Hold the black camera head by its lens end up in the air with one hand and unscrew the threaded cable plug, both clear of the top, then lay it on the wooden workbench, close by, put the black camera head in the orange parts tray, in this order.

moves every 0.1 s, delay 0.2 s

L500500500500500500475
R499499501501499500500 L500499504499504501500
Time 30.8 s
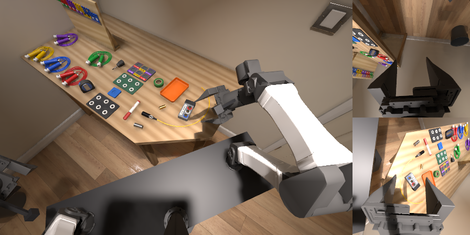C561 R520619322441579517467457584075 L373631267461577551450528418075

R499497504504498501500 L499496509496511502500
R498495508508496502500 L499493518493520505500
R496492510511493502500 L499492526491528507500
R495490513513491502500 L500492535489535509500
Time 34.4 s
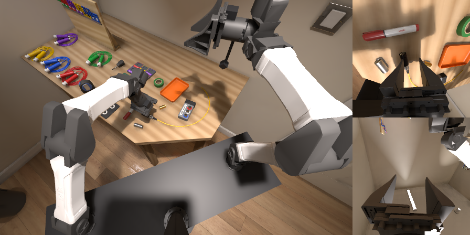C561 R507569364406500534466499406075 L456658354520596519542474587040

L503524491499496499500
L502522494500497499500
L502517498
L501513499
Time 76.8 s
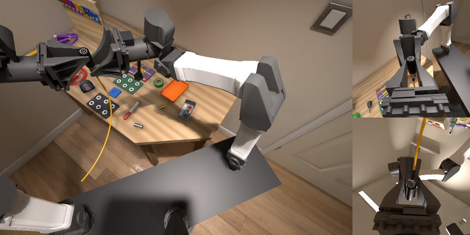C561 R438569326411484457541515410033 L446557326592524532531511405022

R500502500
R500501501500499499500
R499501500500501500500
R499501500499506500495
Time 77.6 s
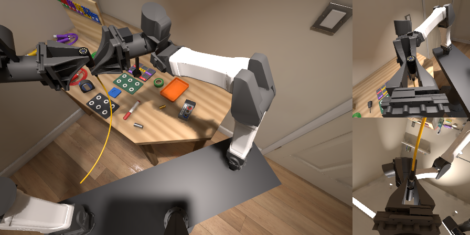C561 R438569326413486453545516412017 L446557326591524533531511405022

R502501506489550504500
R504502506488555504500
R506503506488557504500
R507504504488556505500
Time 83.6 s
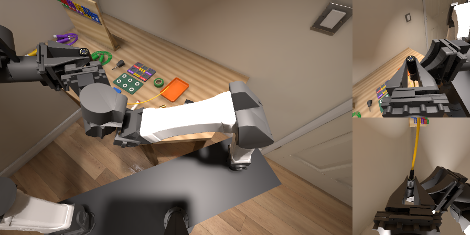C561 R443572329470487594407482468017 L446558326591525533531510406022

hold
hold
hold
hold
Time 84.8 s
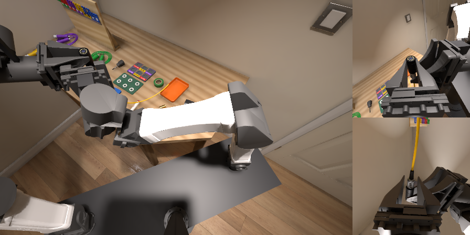C561 R443572329470487594407483468033 L446557326591524533531511405022

R499502501502489498500
R498500501504478498500
R497499501506468497500
R495499500507459497500
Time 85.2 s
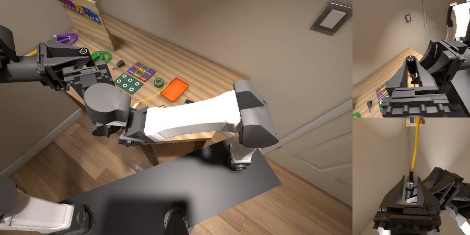C561 R442572329461485591410485459033 L446557326591524533531511405022

R494500498508452496500
R494500496509447495500
R495501495510445495500
R496501494510445495500
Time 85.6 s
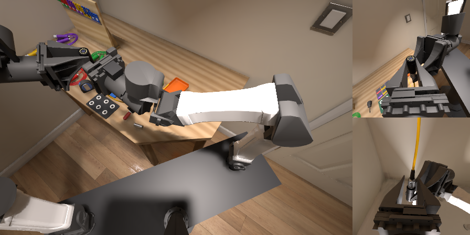C561 R440570330419479555445495417033 L446557326591524533531511405022

R497502494510447494500
R499503495509452494500
R500505496507458494500
R501505497505468495500
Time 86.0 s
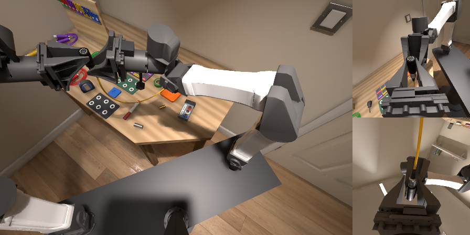C561 R438569327403479486512511401033 L446557326591524532531511405022

R501504498504477496480
R500502499503487498500
R500502500
hold
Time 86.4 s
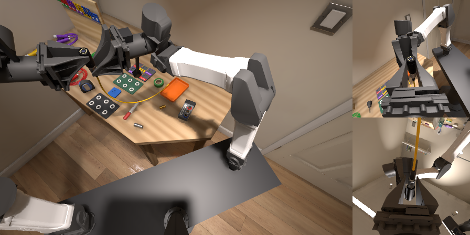C561 R439570326416487448550516415018 L446557326591524533531511405022

hold
R499501501499505500495
R499501502497512501500
R499501504495523501500
R500501505493532502500
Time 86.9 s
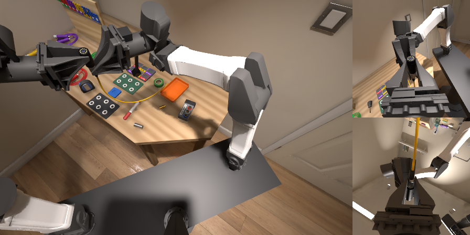C561 R439570326416487447551516415017 L446557326591524533531511405022

R501501505491542503500
R502501505490549503500
R504502505489554504500
R506502504489555504500
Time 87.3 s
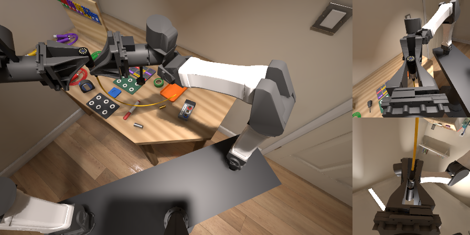C561 R439570327403482483515511402017 L446557326591524533531511406022

R506504503488554505500
R506504500489553505500
R505506498490547504500
R504506497491541503500
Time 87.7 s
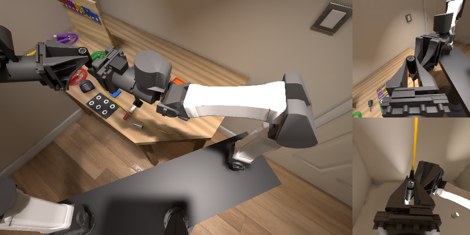C561 R440570329418480553446496416017 L446557326591524533531511406022

R502507497493531502500
R501507497495522501500
R500507498497513499500
hold
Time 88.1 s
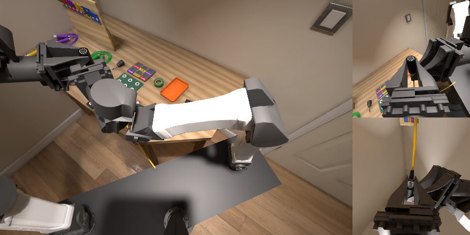C561 R443571329460485590411484458017 L446557326591524533531510406022

hold
hold
hold
hold
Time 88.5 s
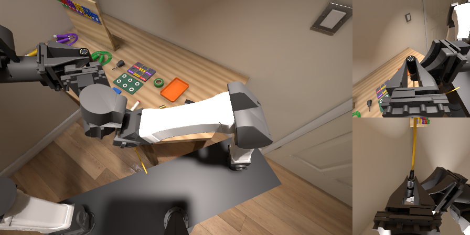C561 R442572328470487594407483468017 L446558326591525533531510406022

hold
hold
hold
hold
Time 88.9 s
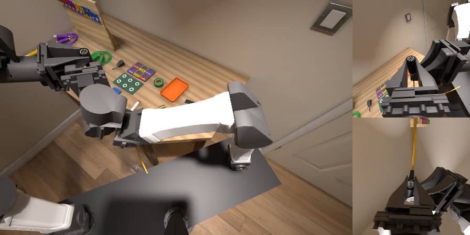C561 R442572328470487594407483468017 L446558326591525533531510406022

hold
hold
R500503500500501499516
hold
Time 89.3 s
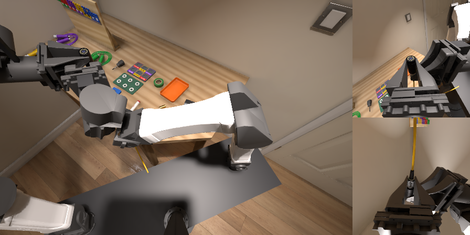C561 R442572328470487594407483468017 L446558326591525533531510406022

hold
hold
R501501501500498499500
R500501501502492499500
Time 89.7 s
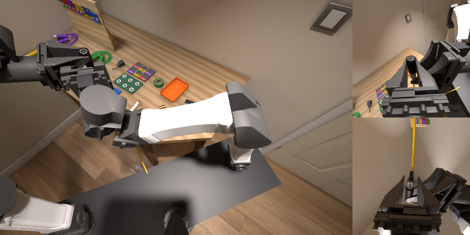C561 R442572328470487595407483468033 L446557326591524533531510405022

R498500500503483498500
R497499501505474498500
R496499501506465497500
R495499500508457496500
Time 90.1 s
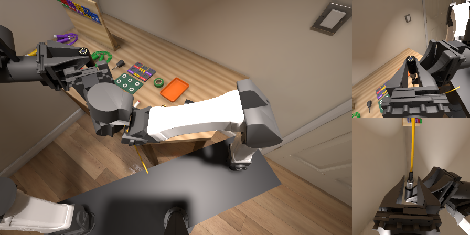C561 R442572329457485589412486455033 L446557326591524533531510405022

R494500498509450496500
R494501496509446495500
R496501495509445495500
R497501494509446494500
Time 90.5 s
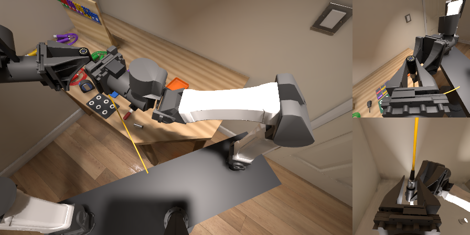C561 R440570329415478548451497413033 L446557326591524533531510405022

R499502495509451494500
R499503496508457494500
R500504497506464495500
R501504498504473496500
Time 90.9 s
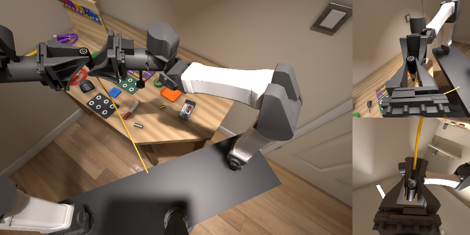C561 R438569327404481481517512402033 L446557326591524533531510405022

R501503499503482497480
R500503499502491498500
R500502500
hold
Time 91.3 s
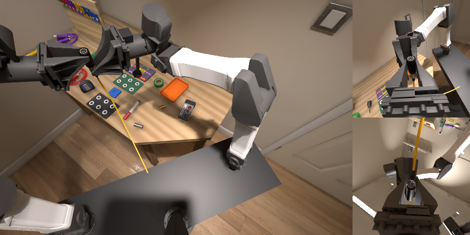C561 R438570326415487450548516414017 L446557326591524533531511406022

R499501500499503500500
R499501501498508501495
R500501503496517501500
R500501504494527501500
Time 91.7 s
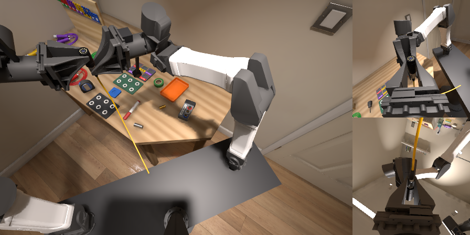C561 R438570326414487451547516413017 L446557326591524533531511406022

R500501505492536502500
R501501505491544503500
R503502505489550504500
R505502505489555504500
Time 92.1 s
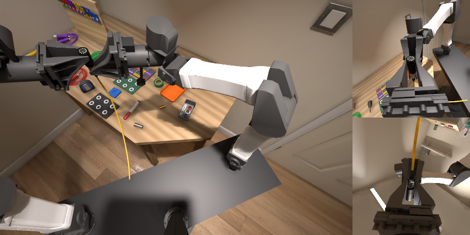C561 R439570327403482486513510401017 L446557326591524533531511406022

R506503504489555504500
R507504502489553505500
R506505498490548504500
R505506497491543503500
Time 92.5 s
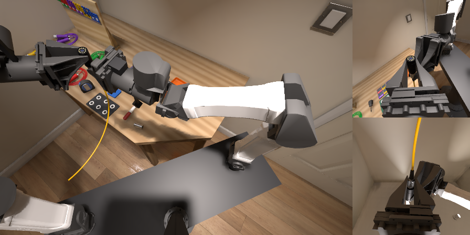C561 R440570330419480555444496417017 L446557326591524533531511406022

R503507496492535502500
R501507496494527501500
R500507497496517500500
hold
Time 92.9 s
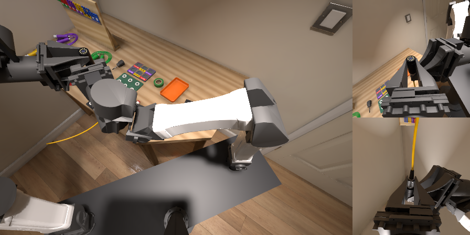C561 R443571329460485591411484458017 L446557326591524533531510405022

R500506500500503497500
hold
hold
hold
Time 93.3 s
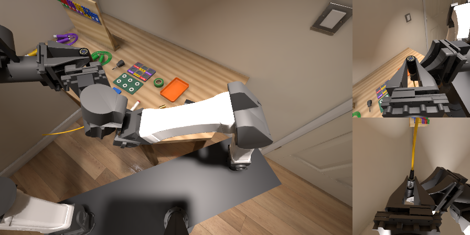C561 R442572328470487594407483468017 L446558326591525533531510406022

hold
hold
hold
hold
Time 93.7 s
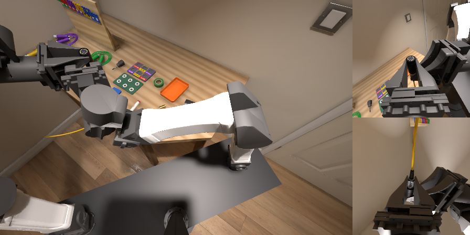C561 R442572328470487594407483468017 L446558326591525533531511406022

hold
R500503500499501499516
hold
hold
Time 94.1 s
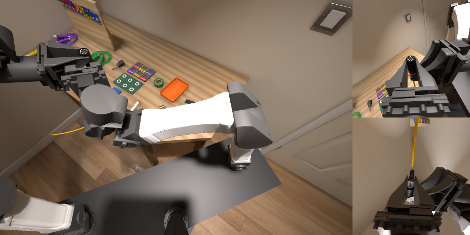C561 R442572328470487594407483468017 L446558326591525533531511406022

R500502500500501499500
hold
R500501501501496499500
R500499501502490499500
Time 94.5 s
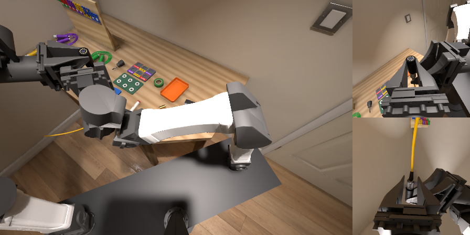C561 R442573328470488595406484469033 L446557326591524532531511405022

R498498500504480499500
R496499501505471498500
R495499501507462497500
R494500499508456496500
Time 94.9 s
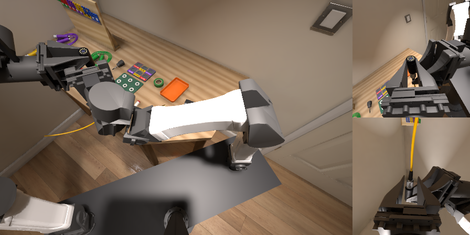C561 R442572329454484587413487452033 L446557326592524532531511405022

R494500497509450496500
R495501496509447495500
R496500495509446495500
R497501494509448494500
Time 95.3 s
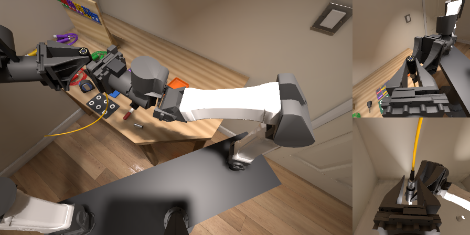C561 R439570329413478545455498411033 L446557326592524532531511405022

R499502495509452494500
R500505496507458494500
R501506497505467495500
R501504498504476496480
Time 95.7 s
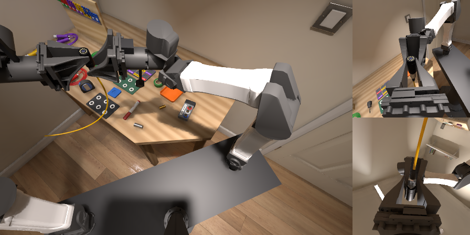C561 R438569327404481479519512403033 L446557326592524532531511405022

R501502499503486498500
hold
hold
hold
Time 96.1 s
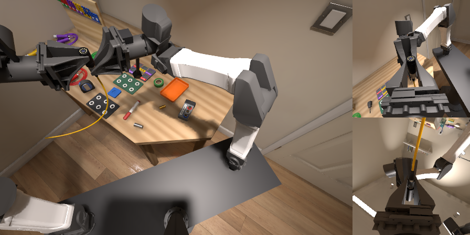C561 R438570326413486452546515413017 L446557326592524532531511405022

R499501501499503500495
R500501501498509500500
R500501503496520501500
R500501504494529502500
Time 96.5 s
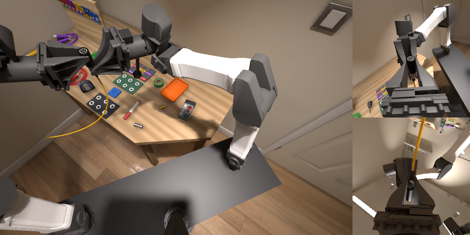C561 R438570326413486453545515412017 L446557326592524532531511405022

R501501505492538503500
R502501505491546503500
R503502505489551503500
R505502504489554504500
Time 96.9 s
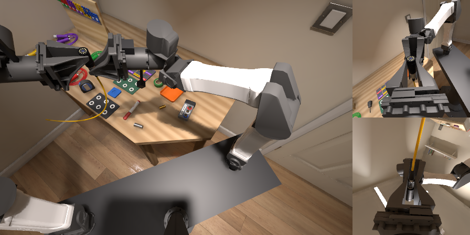C561 R439570327402481492506509401017 L446557326591524533531511406022

R506503503489553504500
R507504501490552504500
R505506497491546504500
R504506496492540503500
